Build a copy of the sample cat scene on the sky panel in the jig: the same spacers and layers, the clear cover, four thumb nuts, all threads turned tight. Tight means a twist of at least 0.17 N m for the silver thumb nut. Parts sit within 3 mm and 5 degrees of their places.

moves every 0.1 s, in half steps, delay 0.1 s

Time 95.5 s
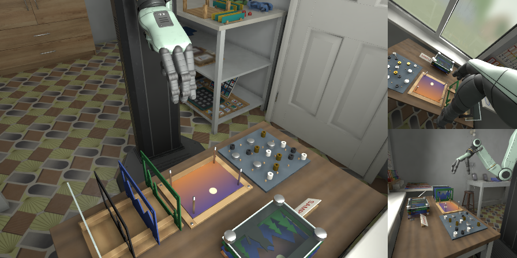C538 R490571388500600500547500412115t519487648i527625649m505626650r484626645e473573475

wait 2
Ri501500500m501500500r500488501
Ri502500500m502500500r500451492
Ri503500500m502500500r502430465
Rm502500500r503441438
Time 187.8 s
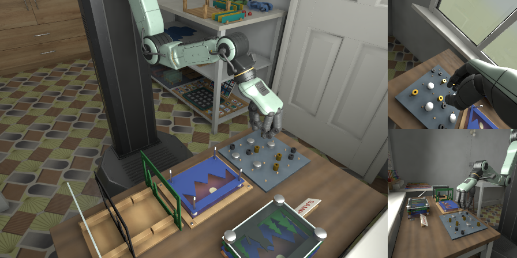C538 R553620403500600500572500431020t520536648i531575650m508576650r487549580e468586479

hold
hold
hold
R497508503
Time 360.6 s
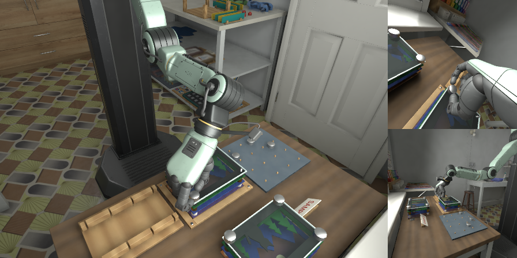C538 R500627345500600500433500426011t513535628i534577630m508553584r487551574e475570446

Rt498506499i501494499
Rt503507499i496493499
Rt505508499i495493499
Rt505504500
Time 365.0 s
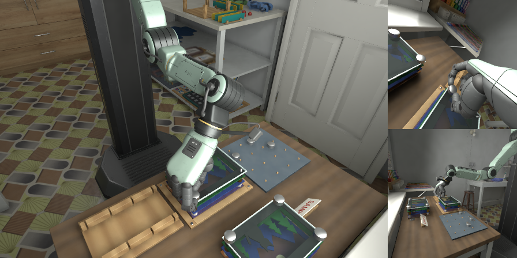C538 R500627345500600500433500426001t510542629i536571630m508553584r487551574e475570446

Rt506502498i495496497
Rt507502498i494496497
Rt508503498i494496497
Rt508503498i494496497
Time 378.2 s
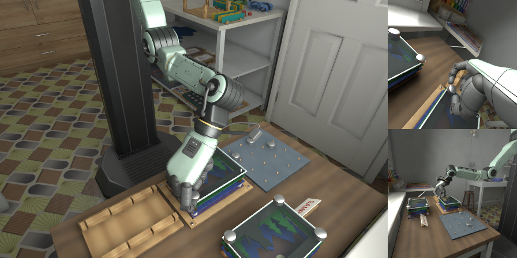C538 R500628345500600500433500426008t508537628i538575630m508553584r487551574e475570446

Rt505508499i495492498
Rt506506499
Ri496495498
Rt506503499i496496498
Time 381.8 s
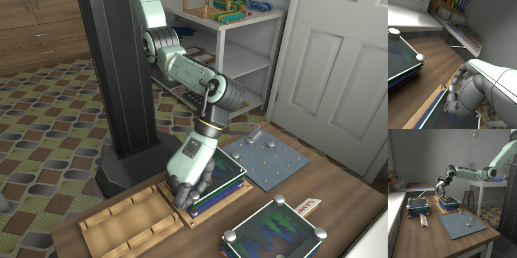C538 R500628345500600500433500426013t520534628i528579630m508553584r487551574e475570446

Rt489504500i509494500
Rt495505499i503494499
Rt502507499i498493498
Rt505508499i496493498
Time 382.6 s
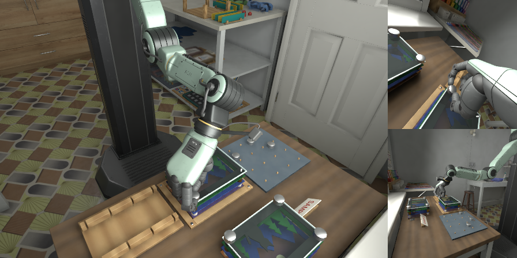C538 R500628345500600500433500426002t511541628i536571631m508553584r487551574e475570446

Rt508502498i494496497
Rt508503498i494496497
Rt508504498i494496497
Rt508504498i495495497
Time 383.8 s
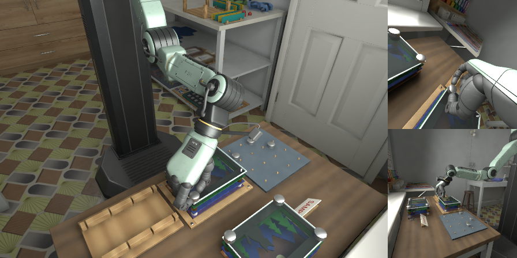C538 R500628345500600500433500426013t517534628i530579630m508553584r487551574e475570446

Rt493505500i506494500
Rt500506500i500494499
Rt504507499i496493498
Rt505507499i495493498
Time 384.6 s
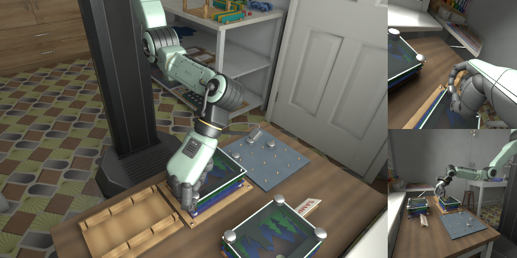C538 R500628345500600500433500426002t511541629i535572631m508553584r487551574e475570446

Rt508502498i494496497
Rt508503498i494496497
Rt508504498i495495497
Rt507504498i496495498
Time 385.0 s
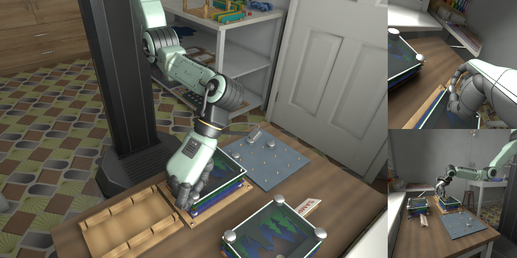C538 R500628345500600500432500426007t518538629i528575631m508553584r487551574e475570446

hold
Rt502499499i498502499
Rt501497499i499504499
Rt500497499i502504499
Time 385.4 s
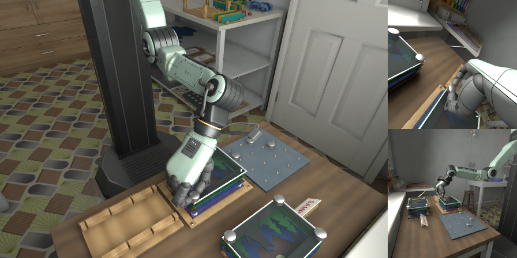C538 R500628345500600500433500426010t522536628i524577630m508553584r487551574e475570446

Rt495499500i507501500
Rt489501500i511498500
Rt486504500i512495500
Rt490505500i508494500
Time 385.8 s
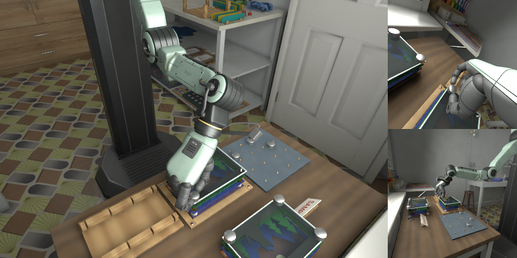C538 R500628345500600500433500426012t514535628i533578630m508553584r487551574e475570446

Rt497506500i502494500
Rt503507500i497493499
Rt505507499i495493498
Rt505504499
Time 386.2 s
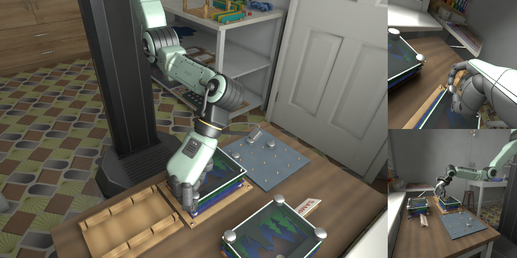C538 R500628345500600500433500426001t509542628i537571630m508553584r487551574e475570446

Rt505503499
Rt506502499i496496498
Rt507502499i495497498
Rt508502498i494497497
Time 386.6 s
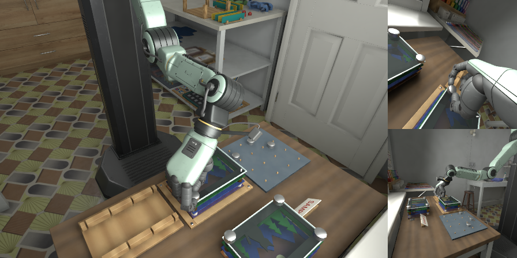C538 R500628345500600500433500426003t512540629i535572631m508553584r487551574e475570446

Rt508503498i493497497
Rt508503497i494496497
Rt508504498i495495498
Ri497494498
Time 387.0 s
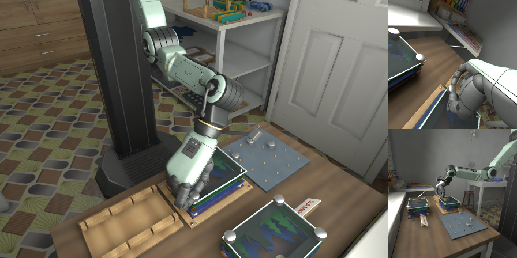C538 R500628345500600500433500426007t519538628i527575631m508553584r487551574e475570446

Rt503499500i498500500
Rt501498499i499503499
Rt500497499i500504499
Rt497498499i504502499
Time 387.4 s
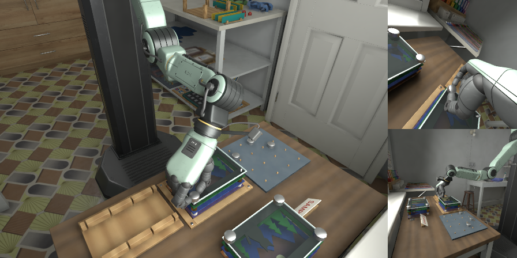C538 R500628345500600500433500426011t522535628i524578630m508553584r487551574e475570446

Rt491500500i509499500
Rt487502500i513496500
Rt488504500i511495500
Rt494505500i505494500
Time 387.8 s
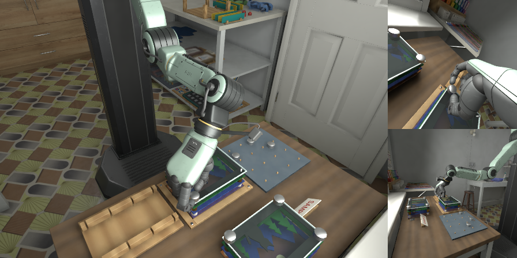C538 R500628345500600500433500426010t512535628i535576630m508553584r487551574e475570446

Rt501507500i499493499
Rt505508499i495492498
Rt506506499i495494498
hold
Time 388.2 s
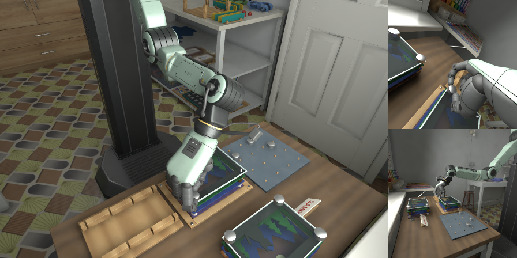C538 R500628345500600500433500426001t510542628i537571630m508553584r487551574e475570446

Rt505503499i496496498
Rt506502499i495496498
Rt507502498i494497497
Rt509502498i494497497
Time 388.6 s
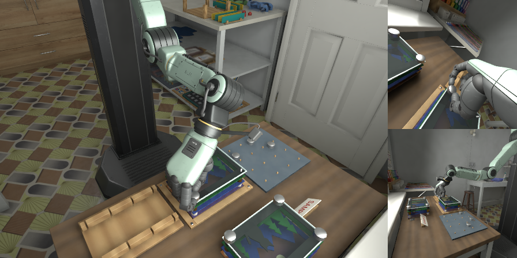C538 R500628345500600500433500426004t512540629i533572631m508553584r487551574e475570446

Rt509503498i494496497
Rt508504498i495495498
Rt506504498i496495498
Rt503499500i497500500
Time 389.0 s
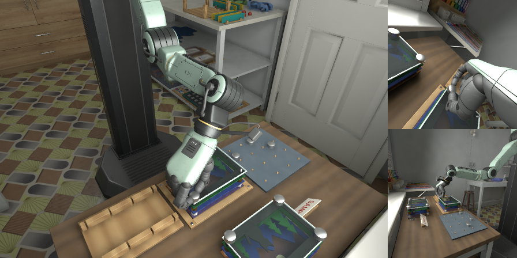C538 R500628345500600500433500426008t521537629i526575631m508553584r487551574e475570446

Rt502498499i499502499
Rt501497499i500504499
Rt499498499i503503499
Rt493500500i507501500
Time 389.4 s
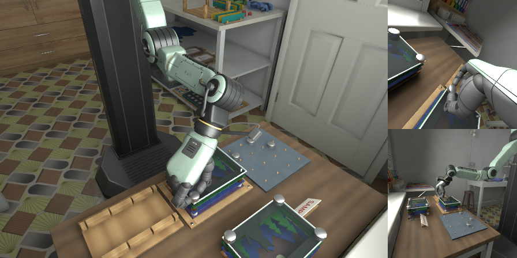C538 R500628345500600500433500426012t523534628i524579630m508553584r487551574e475570446

Rt487502500i511497500
Rt487504500i512494500
Rt491504500i507494500
Rt498506500i501494499
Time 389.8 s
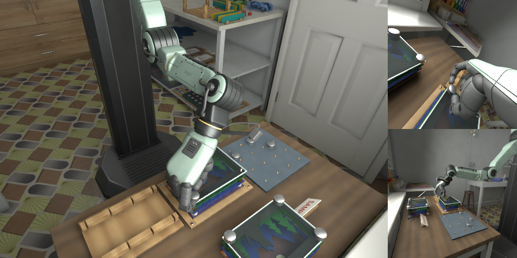C538 R500628345500600500433500426008t509537628i537575630m508553584r487551574e475570446

Rt503507500i496493499
Rt505508499i495493498
Rt506504499
Ri497496498
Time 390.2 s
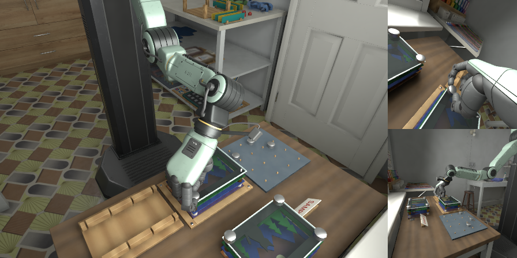C538 R500628345500600500432500426001t509542628i536571630m508553584r487551574e475570446

Rt507502499i496496498
Rt507502499i494497498
Rt508502498i494497497
Rt509503498i494496498
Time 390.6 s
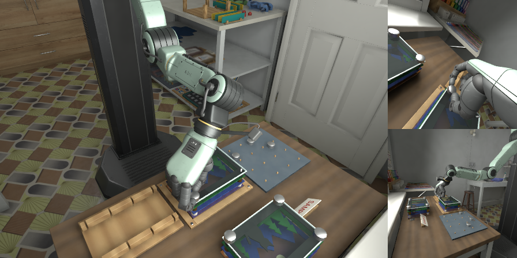C538 R500628345500600500432500426005t513539629i532573631m508553584r487551574e475570446

Rt509503498i495496498
Ri495495498
Rt506505498
Rt502499499i498501499
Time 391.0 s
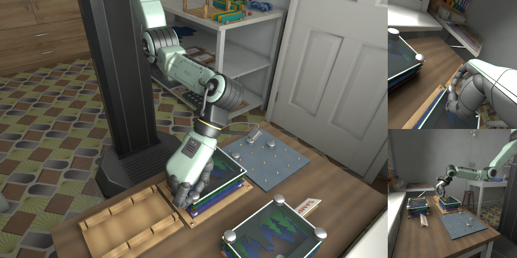C538 R500628345500600500432500426008t521537629i525575631m508553584r487551574e475570446

Rt502497499i500504499
Rt500497499
Rt496499500i505502500
Rt490501500i510499500
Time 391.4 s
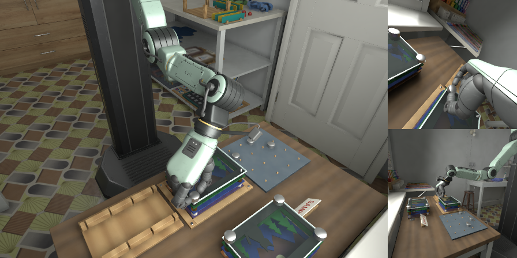C538 R500628345500600500433500426013t522534628i524579630m508553584r487551574e475570446

Rt487503500i513496500
Rt489504500i509494500
Rt495505500i503494500
Rt502507500i498493499
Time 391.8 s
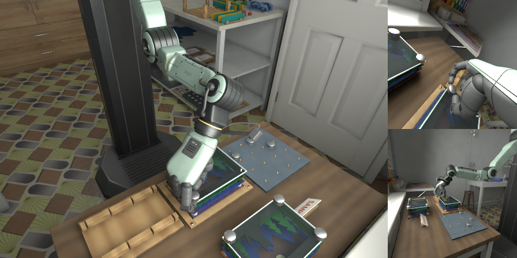C538 R500628345500600500433500426007t508537628i538574630m508553584r487551574e475570446

Rt505508499i496492498
Rt506505499i496494498
hold
Rt505503499i495496498
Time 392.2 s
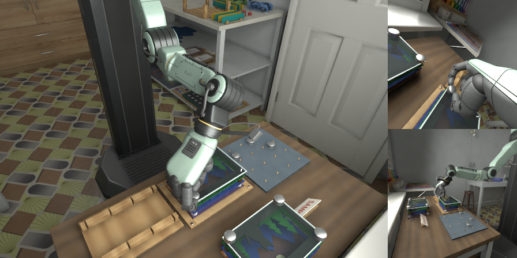C538 R500628345500600500432500426001t511542628i536571631m508553584r487551574e475570446

Rt506502499i495497498
Rt508502498i494497497
Rt508502498i494496497
Rt508503498i494496497
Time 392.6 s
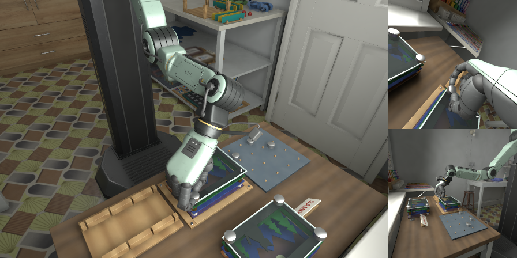C538 R500628345500600500433500426006t515539629i531574631m508553584r487551574e475570446

Rt508504498i495495498
hold
Rt503499499i498500499
Rt502498499i499503499
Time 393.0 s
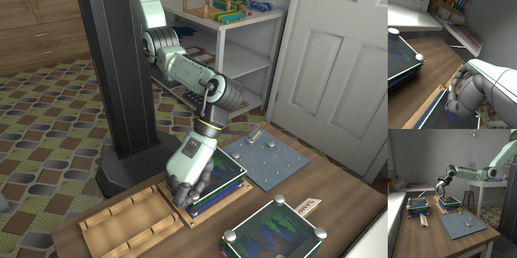C538 R500628345500600500432500426008t522537629i525575631m508553584r487551574e475570446

Rt502497499i500504499
Rt498498500i503503500
R500500500t492500500i508500500
Rt487502500i512496500
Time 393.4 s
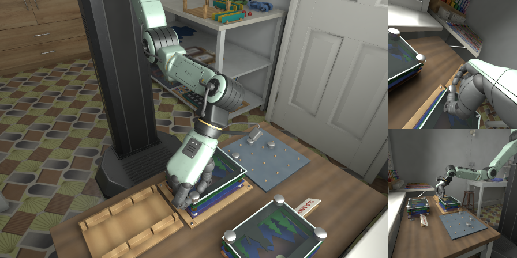C538 R500628345500600500433500426013t521534628i526579630m508553584r487551574e475570446

Rt487504500i511494500
Rt493505500i506494499
Rt500506500i500494499
Rt504507499i496493498
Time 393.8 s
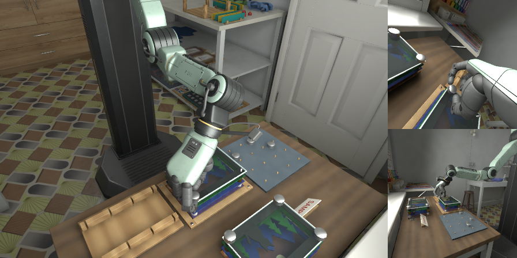C538 R500628345500600500433500426005t508538628i538573630m508553584r487551574e475570446

Rt505507499i495493499
Rt504504499
Rt505503499i497495498
Ri496496498
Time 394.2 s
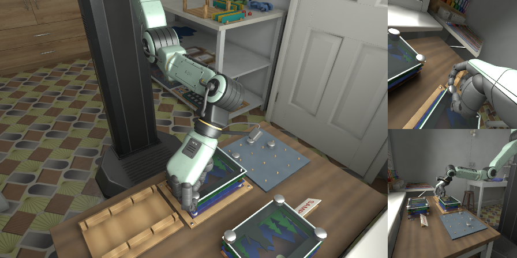C538 R500628345500600500433500426001t510542628i536571631m508553584r487551574e475570446

Rt505503499i496496497
Rt506503498i496496497
Rt506503498i496496497
hold
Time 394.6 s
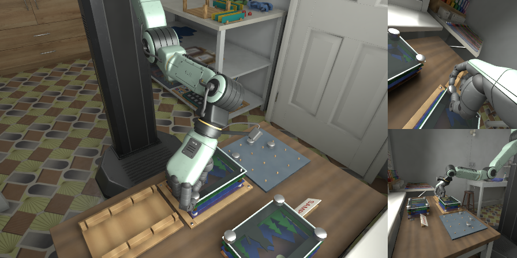C538 R500628345500600500433500426004t513540628i534573631m508553584r487551574e475570446

Rt505503499i497495498
Ri497495498
Rt500498500i500502500
Rt498497499i501504499
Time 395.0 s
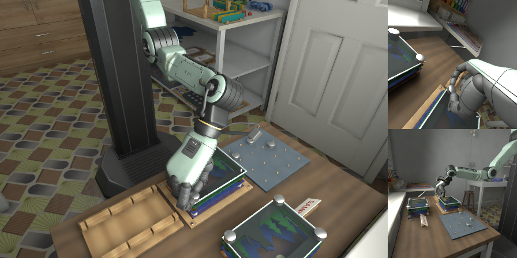C538 R500628345500600500433500426006t516538629i531574631m508553584r487551574e475570446

Ri503503499
Rt496499500i503501500
Rt494500500i505498500
Rt494502500i506497500
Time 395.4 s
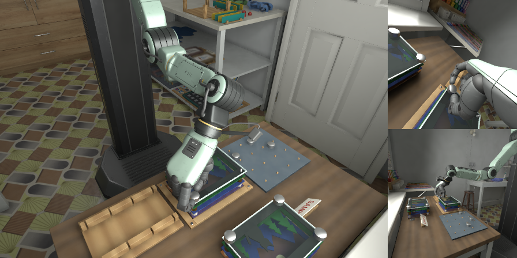C538 R500628346500600500433500426010t512536628i534577630m508553584r487551574e475570446

Rt496503500i504496500
Rt500504500i500495499
Rt504507500i496493499
Rt506508499i495493498
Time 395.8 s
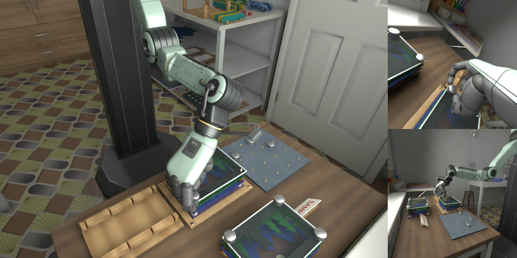C538 R500628345500600500433500426004t508539628i538572630m508553584r487551574e475570446

Rt505505499
hold
hold
Rt504503499
Ri497495498
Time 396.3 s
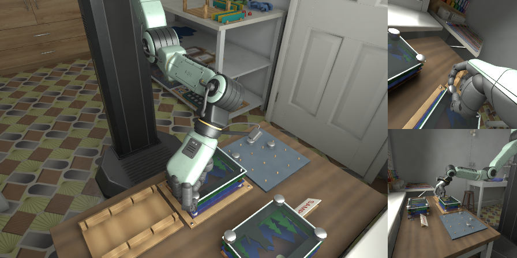C538 R500628345500600500433500426001t511542628i536571631m508553584r487551574e475570446

hold
hold
Ri497495498
hold
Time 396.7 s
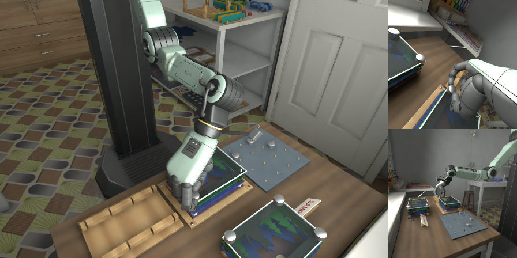C538 R500628345500600500433500426002t511541629i536571631m508553584r487551574e475570446

Rt502504499i497496498
Rt500500499i500499498
Rt497496500i502502499
Ri502503500
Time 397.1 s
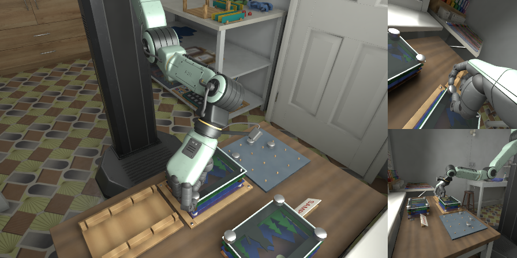C538 R500628345500600500433500426003t511541628i536572631m508553584r487551574e475570446

Rt502496500i498505500
Rt508496500i492505500
Rt512496500i489505500
Rt501500500i499500500
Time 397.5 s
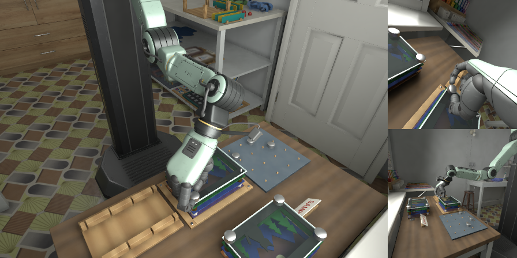C538 R500628346500600500432500426011t515536628i532578630m508553584r487551574e475570446

Rt499500500i500501500m500500501r500500501
Rt504497500i495502500m500499505r500498505
Rm500499505
Rt505499500i495499500r500498504
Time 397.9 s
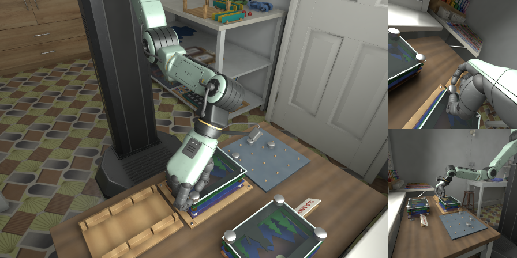C538 R500628345500600500432500426014t519533628i526580631m508553587r487549577e475570446

R501500496i498498500
R504502495
hold
hold
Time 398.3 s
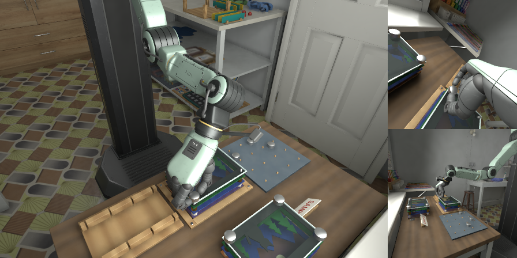C538 R501628345500600500432500426013t522533628i523579631m508552589r487548580e475570445

hold
Rt500501500i500498500
Rt500504500i500495500
hold
Rt500502500i500498500
Rt501502499i501497498m500500499r500500499
Rt501505498i501494497m500500496r500500496
Rt501508497i502492496
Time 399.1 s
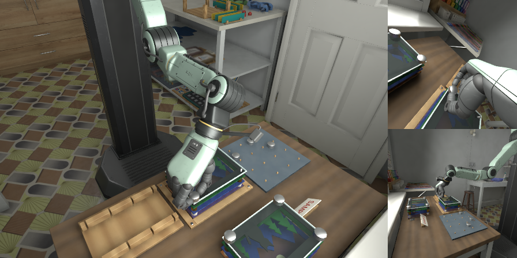C538 R501628345500600500432500426009t522535629i523576631m508552589r487548580e475570445

Rm500500496r500500496
Rt501508497i502491497m500500496r500500497
Ri501491497m500500496r500500497
Rm500500496r500501497
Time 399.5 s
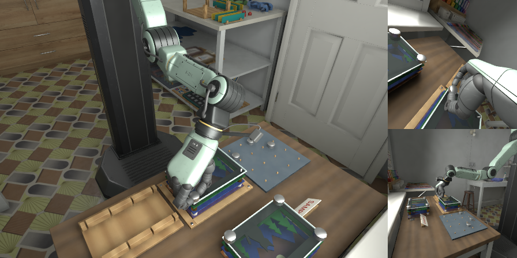C538 R500628345500600500432500426008t522536628i524575630m508552584r487548575e475570445

Rm500500496r500501497
hold
Rt501508497m500500497r500501497
hold
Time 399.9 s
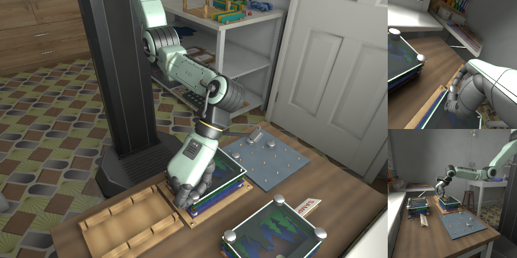C538 R500628345500600500432500426008t522536628i524575631m508553579r487549571e475570445

Rm500501498r500501498
hold
Rm500501499r500502499
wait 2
Ri501492497m500500501r500499501
Rt500500499i500502499m500500502r500499502
Rt500497500i501505500m500500503r500499503
